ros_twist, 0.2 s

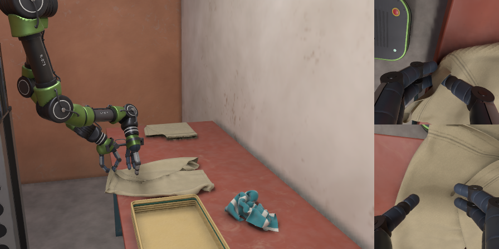R 431 -58 898, 0 0 -100, -20 98 -1, 50, tips 0 -34 146, 12 33 147, -12 33 147. L 343 84 843, 18 -6 -98, 97 15 17, 0, tips 0 5 142, 12 -8 145, -12 -8 145. Base. Camera 284 -1606 1539, 23 93 -28, 97 -24 0

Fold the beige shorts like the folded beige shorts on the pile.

right_twist: {linear: {x: 0.031, y: 0.030, z: -0.007}, angular: {x: 0.00, y: 0.00, z: -0.66}}
right_gripper: {position: 0.050}
right_thumb: {thumb_x: 0.000, thumb_y: 0.000, thumb_z: 0.000}
right_index: {index_x: 0.000, index_y: 0.000, index_z: 0.000}
right_middle: {middle_x: 0.000, middle_y: 0.000, middle_z: 0.000}
left_twist: {linear: {x: 0.000, y: 0.000, z: 0.000}, angular: {x: 0.00, y: 0.00, z: 0.00}}
left_gripper: {position: 0.000}
left_thumb: {thumb_x: 0.000, thumb_y: 0.000, thumb_z: 0.000}
left_index: {index_x: 0.000, index_y: 0.000, index_z: 0.000}
left_middle: {middle_x: 0.000, middle_y: 0.000, middle_z: 0.000}
cmd_vel: {linear: {x: 0.000, y: 0.000}, angular: {z: 0.00}}
